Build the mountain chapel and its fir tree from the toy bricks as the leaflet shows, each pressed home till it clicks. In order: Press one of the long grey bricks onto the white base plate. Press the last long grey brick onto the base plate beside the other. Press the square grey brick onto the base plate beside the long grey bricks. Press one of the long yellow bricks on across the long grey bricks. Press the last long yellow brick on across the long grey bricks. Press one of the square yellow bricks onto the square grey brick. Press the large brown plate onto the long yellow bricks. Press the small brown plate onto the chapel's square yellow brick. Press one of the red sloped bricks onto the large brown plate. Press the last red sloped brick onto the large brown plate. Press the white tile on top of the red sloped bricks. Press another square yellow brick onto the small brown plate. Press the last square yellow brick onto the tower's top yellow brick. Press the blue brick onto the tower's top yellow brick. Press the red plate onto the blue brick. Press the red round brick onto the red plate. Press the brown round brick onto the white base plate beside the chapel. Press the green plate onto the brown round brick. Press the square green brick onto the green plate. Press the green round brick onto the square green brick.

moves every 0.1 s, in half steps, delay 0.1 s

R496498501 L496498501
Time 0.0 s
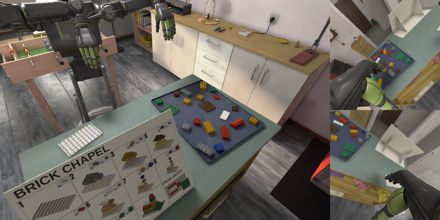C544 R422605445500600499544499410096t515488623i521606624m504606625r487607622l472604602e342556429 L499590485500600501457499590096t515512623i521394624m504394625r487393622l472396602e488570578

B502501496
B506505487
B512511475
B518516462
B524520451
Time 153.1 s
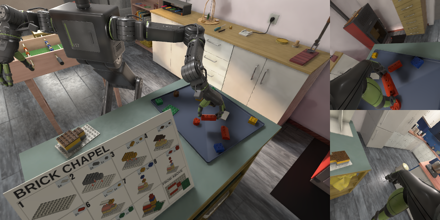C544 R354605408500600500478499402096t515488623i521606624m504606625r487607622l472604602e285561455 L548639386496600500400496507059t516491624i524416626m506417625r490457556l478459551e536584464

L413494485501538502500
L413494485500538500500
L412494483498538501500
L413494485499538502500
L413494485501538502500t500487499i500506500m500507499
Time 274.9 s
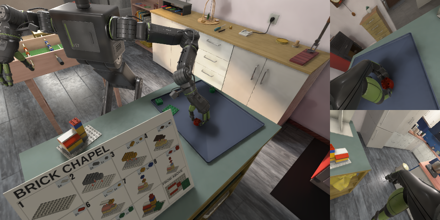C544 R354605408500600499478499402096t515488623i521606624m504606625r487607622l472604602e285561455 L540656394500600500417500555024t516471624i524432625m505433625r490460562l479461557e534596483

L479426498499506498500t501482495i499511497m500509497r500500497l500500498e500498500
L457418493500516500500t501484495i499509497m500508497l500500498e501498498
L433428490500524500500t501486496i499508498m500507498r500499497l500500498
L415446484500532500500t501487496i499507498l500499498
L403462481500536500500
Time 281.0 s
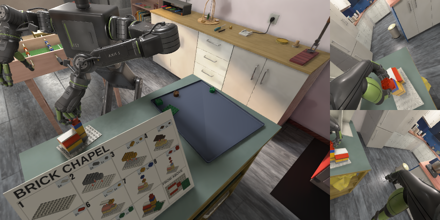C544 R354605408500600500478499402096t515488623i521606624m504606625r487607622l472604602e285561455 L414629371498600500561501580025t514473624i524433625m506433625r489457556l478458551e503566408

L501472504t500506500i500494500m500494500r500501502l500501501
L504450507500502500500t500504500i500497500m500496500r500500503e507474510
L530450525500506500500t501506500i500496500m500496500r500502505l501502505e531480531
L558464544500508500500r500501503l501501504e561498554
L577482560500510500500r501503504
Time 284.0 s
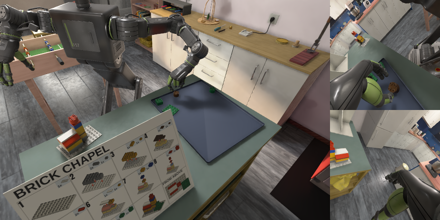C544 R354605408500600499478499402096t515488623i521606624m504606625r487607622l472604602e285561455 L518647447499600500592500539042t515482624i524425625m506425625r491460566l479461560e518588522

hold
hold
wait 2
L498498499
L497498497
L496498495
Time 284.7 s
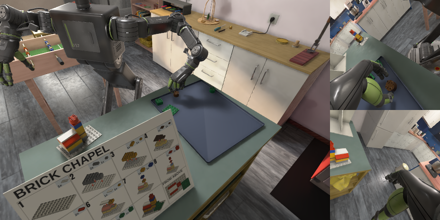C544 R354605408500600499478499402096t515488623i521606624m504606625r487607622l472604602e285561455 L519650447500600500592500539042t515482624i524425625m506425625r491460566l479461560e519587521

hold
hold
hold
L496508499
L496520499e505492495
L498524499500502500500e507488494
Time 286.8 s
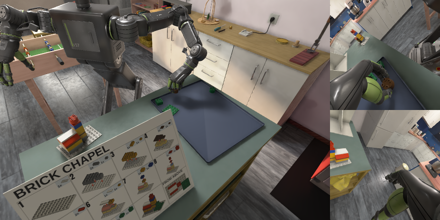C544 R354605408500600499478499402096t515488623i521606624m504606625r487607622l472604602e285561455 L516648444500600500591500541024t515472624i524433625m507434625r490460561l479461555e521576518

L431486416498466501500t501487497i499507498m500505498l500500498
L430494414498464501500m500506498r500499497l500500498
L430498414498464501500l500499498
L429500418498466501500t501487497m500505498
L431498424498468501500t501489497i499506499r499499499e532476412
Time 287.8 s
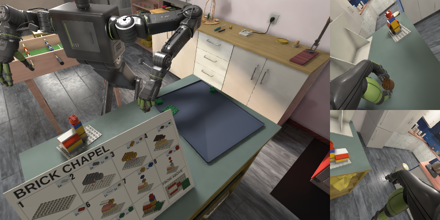C544 R354605408500600499478499402096t515488623i521606624m504606625r487607622l472604602e285561455 L480645403500600501552499586025t515473624i524433626m506434625r490458556l478459551e536571480

L419500427498464499500
L414500431498462501500
L408498437498462501500
L402498446500464500500t501486496
L396500461500466500500
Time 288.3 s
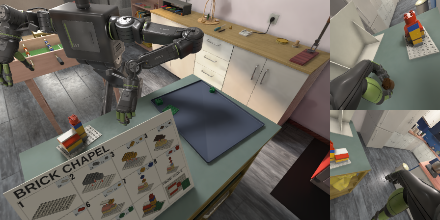C544 R354605408499600499478499402096t515488623i521606624m504606625r487607622l472604602e285561455 L458645384500600500520500598025t516473624i524433625m506434625r490457556l478458551e531583442

L394504471498466501500i499508498
L399512480500468500500t501490498i499506499m500504499
L413522487500474500500t501488497i499507498m500505498e399530414
L444532493500484500500t501487497e430520449
L472534497500492500500t501488497e463520477
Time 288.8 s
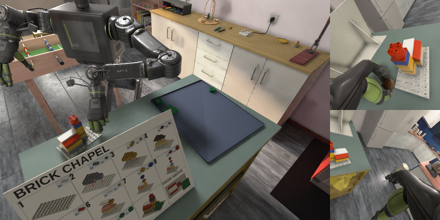C544 R354605408500600500478499402096t515488623i521606624m504606625r487607622l472604602e285561455 L431648375500600500490500600025t515473624i524433626m507434625r490457556l478458551e505593409

L492520500t501490498i499506499m499504499
L501504502
Lt501489497
hold
Li499506498
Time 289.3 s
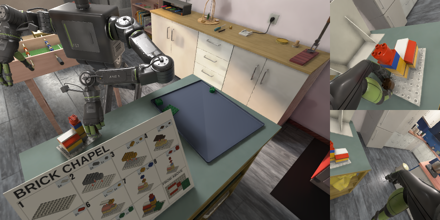C544 R354605408500600499478499402096t515488623i521606624m504606625r487607622l472604602e285561455 L427653375500600500487500599025t515473624i524433626m506434625r490457556l478458551e500595406

Lt501490498
L501500504
Li499507498
L501498504t501488497
hold
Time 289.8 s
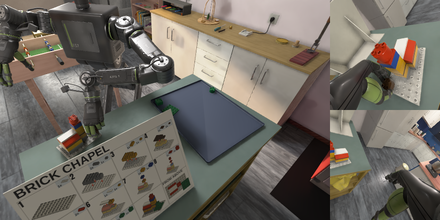C544 R354605408500600500478499402096t515488623i521606624m504606625r487607622l472604602e285561455 L427653375500600500487500599025t515473624i524433625m506434625r490457556l478458551e500595406

hold
hold
L501500502
L501504504501502498500
hold
L501502502
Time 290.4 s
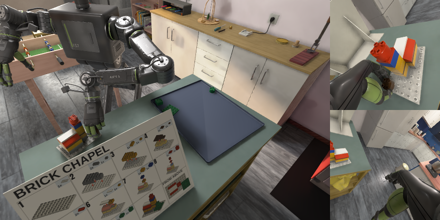C544 R354605408500600499478499402096t515488623i521606624m504606625r487607622l472604602e285561455 L427654375501600501488499599025t515473624i524433625m506434625r490457556l478458551e500596406

L501504502
L501506502
L501504502
Lt501487497m501505498
Lt501485496i499508498m501506498
Lt501483495i498509498m500507497
L501502502t502478493i498512497m499509497
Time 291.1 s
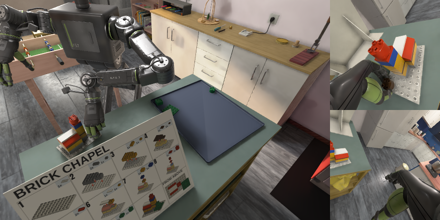C544 R354605408500600499478499402096t515488623i521606624m504606625r487607622l472604602e285561455 L428655375501600501488499599025t515473624i524433625m507434625r490457556l478458551e500596407

L501508502t504467487i498518495m499515494
L501514502t504464484i498519493m500516493
L501520502t505463484i497520493m500517493
L501522502
hold
hold
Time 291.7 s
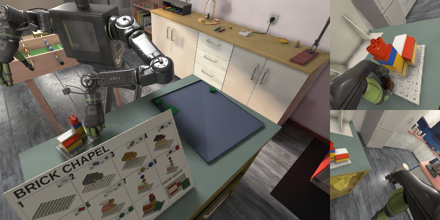C544 R354605408500600499478499402096t515488623i521606624m504606625r487607622l472604602e285561455 L427656375501600500488500599023t515473624i523434625m506435624r490457556l478458551e500597407

hold
L501508504t502480494i499510498m499509497
L501498502t500499500i500501500m500501500
L501496502t500502500i500498500m500498500
L501492502t500504500i500496500m501496500
L501474504t500506500i500493500m500493500r500501502l500501501
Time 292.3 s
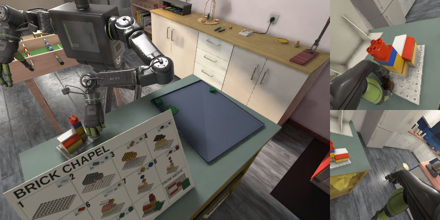C544 R354605408500600500478500402096t515488623i521606624m504606625r487607622l472604602e285561455 L427656375501600501488499599027t515475624i523432625m506434625r490457556l478458551e500597407

L501456504t500506500i500493500m500493500r500500504l500500503
L501466502t500503500i500498500m500496500r500501504l500501503
Lr500502506l501502506
Lr500502505
L501498502r500501504l500500503
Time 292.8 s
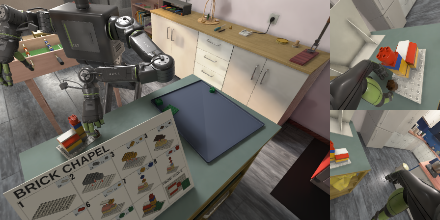C544 R354605408500600499478499402096t515488623i521606624m504606625r487607622l472604602e285561455 L427650375501600501488499599039t515480624i523426625m506427625r490458561l478459555e501594406

Lr500500501l500500501
Lt500503501i500495501m499505498
Lt500513502i497485502m499519487
Lt500524501i495478501m499527470r500500501l501501501
Lt501527498i495474498m500522460r500500502
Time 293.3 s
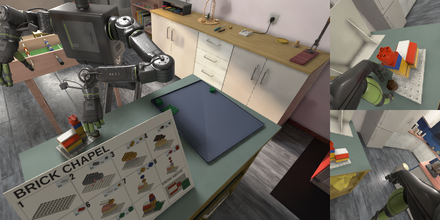C544 R354605408500600499478499402096t515488623i521606624m504606625r487607622l472604602e285561455 L427650375501600501488499599044t515487626i522417627m506439618r490460564l478460558e501594406

Lt500520497i494481497m501511464
Lt500511497l500500501
hold
Lm500501497
hold
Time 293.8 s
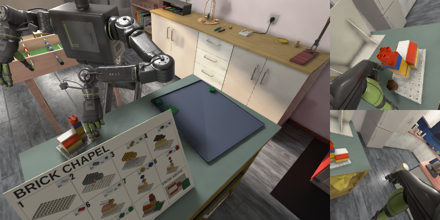C544 R354605408500600499478499402096t515488623i521606624m504606625r487607622l472604602e285561455 L427650375501600501488499599072t515512623i515395623m506456576r490460566l479461560e501594406

hold
L512480505500502500500t501485501i500517500
L529464508500506500500t501483499i500519496e534472519
L559464517500514500500t500484497i500517493
L584472524500522500500t500490492i500507492
L599482526500526500500i500503494
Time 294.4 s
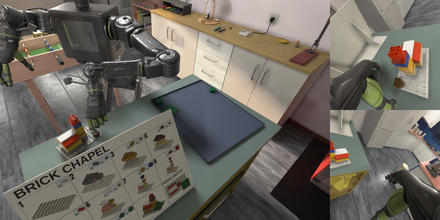C544 R353605408500600499478499402096t515488623i521606624m504606625r487607622l472604602e285560455 L434644377501600501493499600046t516496622i515414620m506457575r490460566l479461560e509590412

L601488528500526500500t500497494
L600494530500526500500t500497499i500503500m500500499
L598496533500526500500t498498498i500501500
L598496539500526500500t500499498
L595496544500526500500i500499499
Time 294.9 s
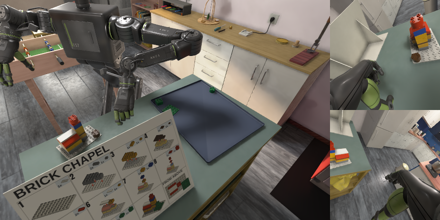C544 R354605408500600499478499402096t515488623i521606624m504606625r487607622l472604602e285561455 L462642384501600501518499598037t515489616i515418615m506457574r490460566l479461560e532582445

L593498549500526500500e514470633
L590498554500528500500e503470628
L586496557500528500500e490470613
L583498560500526500500e482466600
L580500563499526498500e478478591
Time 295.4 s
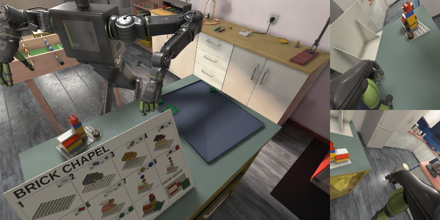C544 R354605408500600499478499402096t515488623i521606624m504606625r487607622l472604602e285561455 L487641398501600501542499591037t515489613i515417614m506457574r490460566l479461560e536573481

L578506563499526498500e478496577
L570520557500524500500e482512561
L559534548502520499500e488524539
L536540532502514499500
L517540516502508499500
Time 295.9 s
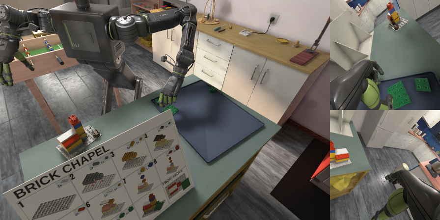C544 R354605408500600499478499402096t515488623i521606624m504606625r487607622l472604602e285561455 L508646413501600501560499580037t515489613i515417614m506457574r490460566l479461560e531573501

L506524507
hold
hold
hold
hold
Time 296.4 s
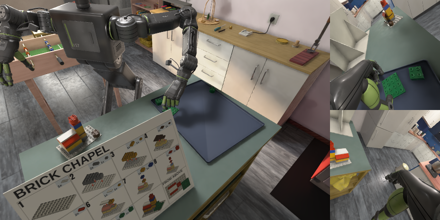C544 R354605408500600499478499402096t515488623i521606624m504606625r487607622l472604602e285561455 L510652415501600501563499578037t515489613i515417614m506457574r490460566l479461560e531575501

hold
L498498499
L495498497
hold
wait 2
L498510501498502501500
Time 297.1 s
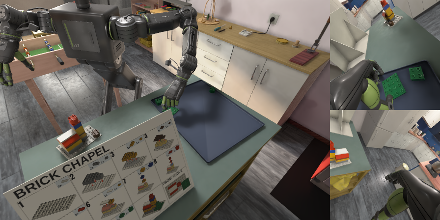C544 R354605408500600499478499402096t515488623i521606624m504606625r487607622l472604602e285561455 L510652415501600501563498578037t515489613i515417614m506457574r490460566l479461560e531575500

L498522501
L498528499
L498530499
L498524501
L498514501
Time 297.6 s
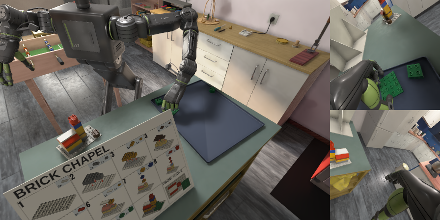C544 R354605408500600499478499402096t515488623i521606624m504606625r487607622l472604602e285561455 L510658415500600501564499577037t515489613i515417614m506457574r490460566l479461560e532576498

L498506501
hold
hold
Lt500496495i500505493
L498502501500500500500t500496500i500504500
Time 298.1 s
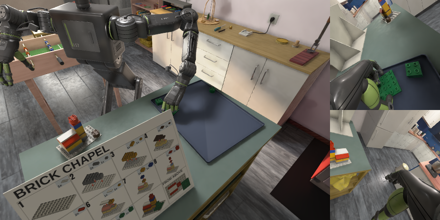C544 R354605408500600499478499402096t515488623i521606624m504606625r487607622l472604602e285561455 L510660415501600501564499577037t515489613i515417614m506457574r490460566l479461560e532577497

L498502501t500489498i501510498m500500498r500500498l500499498
Li501511500m500500497r500500497l501500497
Lt500487497i501512497m500500497
Li502513497m500500497r500500497l501500498
Lt500486497m500500497r500500497l500499498
Lt500485497i502514496m500500497
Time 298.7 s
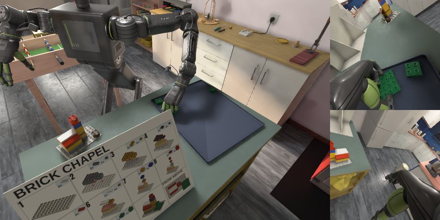C544 R354605408500600499478499402096t515488623i521606624m504606625r487607622l472604602e285561455 L510660415501600500564499577035t515488611i515419612m506457571r490460563l479461557e532577497

hold
L500496500t500483497i502516496m500499498r500499498l500499498
L500474500
L497450497500498500500t501482496i503517495
L484436480500488500500
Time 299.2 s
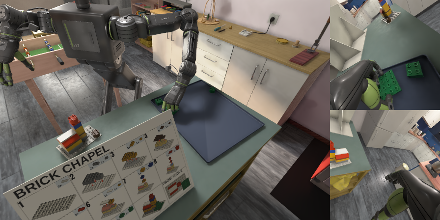C544 R354605408500600499478499402096t515488623i521606624m504606625r487607622l472604602e285561455 L510658415501600501564499577036t515488612i515419612m506456567r490459560l479459554e532576498

L469436457500478500500t501480496i503518495m500500499r500499499
L460454438500470500500t501480495i502519494l500500499e512470455
L454476432500464500500e516482437
L449488435501462502500t501478495i502521494m500500499r499500499
L447490444501464502500
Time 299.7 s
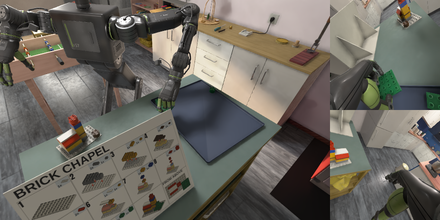C544 R354605408500600499478499402096t515488623i521606624m504606625r487607622l472604602e285561455 L502645403501600501545498589036t515488612i515419612m506456566r490458558l478459553e534569490

L444492455500462500500t502477494i504522493m500500498r500499499
L440494463498460501500
L437494468498460501500t501475494i504524492r500499499l500499499
L434492471500462500500
L433494475500462500500t501474493i503525491r500500499
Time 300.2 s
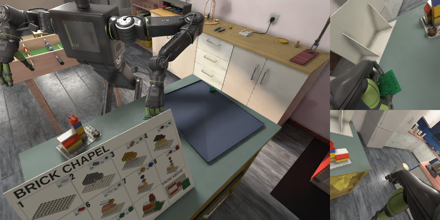C544 R354605408500600499478499402096t515488623i521606624m504606625r487607622l472604602e285561455 L486644390500600502511498599035t516488612i516419612m506456564r490457557l478459552e536575471

L430494480500460500500
L429494483498460501500
L429494484498462501500
L428496489500462500500e450524379
L427496491502460499500
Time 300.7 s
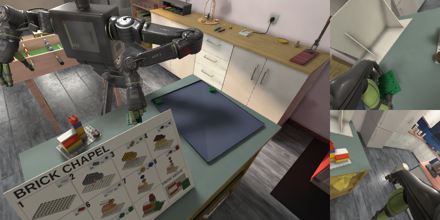C544 R354605408500600499478499402096t515488623i521606624m504606625r487607622l472604602e285561455 L468643384500600501475499597035t515488612i515419612m506456564r490457557l478458551e531583441

L427496491500462500500
L427498491500462500500
L428498493500462500500e410516407
L430500495502464501500e407502420
L434502494502466499500e408484430
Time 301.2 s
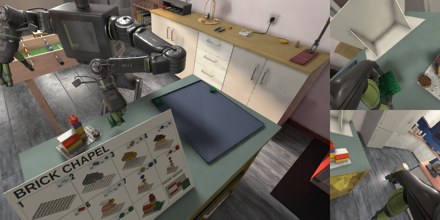C544 R354605408500600500478499402096t515488623i521606624m504606625r487607622l472604602e285561455 L448642381499600501442499582035t515488612i515419612m506456564r490457557l478458551e509589412

L438506492500468500500e409482442
L446514494500472500500e424486457
L457526495500478500500e439488469
L477532498500488500500e460492482
L494532500501496502500e481492493
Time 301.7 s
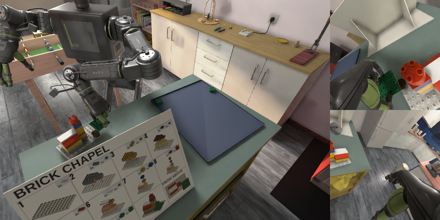C544 R354605408500600499478499402096t515488623i521606624m504606625r487607622l472604602e285561455 L432646379500600501422499563035t515488612i515419612m506456564r490457557l478458551e487585398

L502518501e498494499
hold
L501498502
hold
hold
hold
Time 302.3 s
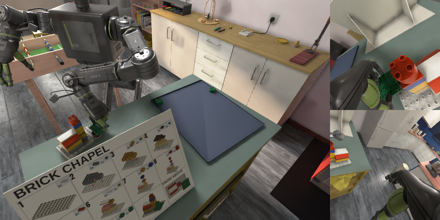C544 R354605408500600499478499402096t515488623i521606624m504606625r487607622l472604602e285561455 L431651379499600501421498561035t515488612i515419612m506456564r490457557l478458551e485584397

L501498504
L503498503
L503498503
hold
hold
L494500493496500501500
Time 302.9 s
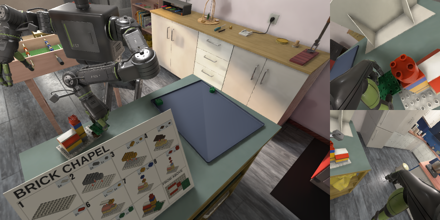C544 R354605408500600499478499402096t515488623i521606624m504606625r487607622l472604602e285561455 L431651379499600501421498561035t515488612i515419612m506456564r490457557l478458551e485585397

L488504487494500502500
L486504487495500504500
L487502489495500504500
L489502491
L494502493496502501500
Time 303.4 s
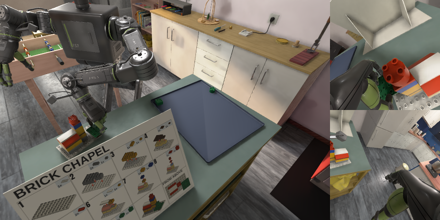C544 R354605408500600500478499402096t515488623i521606624m504606625r487607622l472604602e285561455 L428652376497600497421499561035t515488612i515419612m506456564r490457557l478458551e483585396

L497502497
L500502500
L501504502
L501506502
L501508502
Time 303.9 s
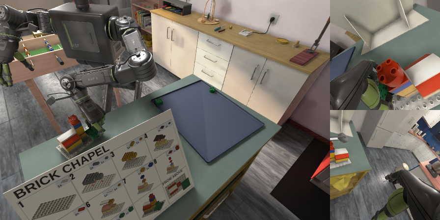C544 R354605408500600499478499402096t515488623i521606624m504606625r487607622l472604602e285561455 L427653375496600496422500562035t515488612i515419612m506456564r490457557l478458551e482586396

L501514502
L502518501
L502520501
L501520504
hold
